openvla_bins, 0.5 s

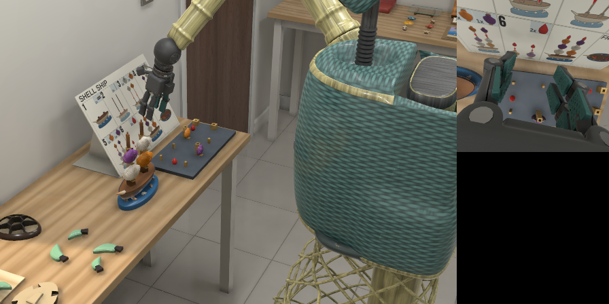R -254 -144 2126, -27 74 61, 53 -41 74, 59. Base. Camera 1134, 2 -86 -50

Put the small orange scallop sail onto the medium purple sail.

185 127 200 127 114 119 134 128 128 128
